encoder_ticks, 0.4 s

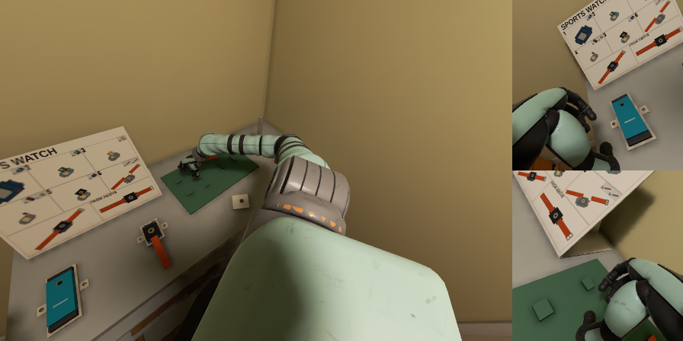R joints 14 64 -21 88 86 -49 24, 477 -417 868, -1 25 -97, 100 2 -1, 20, tips 14 17 91, 14 62 91, 5 37 62. L joints 42 56 -43 117 71 -73 71, 467 145 973, -7 -23 -97, -96 28 0, 22, tips 13 -15 91, 13 -63 92, 5 -37 62. Torso joints 311. Base. Head -67 46. Camera 55 -75 1440, 23 -64 -74, -92 -39 6
2205,2780,1814,3052,3022,1492,2321,20,14,17,91,14,62,91,5,37,62,2527,2687,1555,3377,2852,1216,2854,22,13,-15,91,13,-63,92,5,-37,62,311,0,0,2048,1286,2572

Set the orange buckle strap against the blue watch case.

2228,2761,1837,2891,2886,1535,2513,20,14,16,90,14,62,92,5,37,62,2528,2687,1555,3376,2852,1215,2854,23,13,-15,90,13,-63,92,5,-37,62,311,0,0,2048,1287,2572
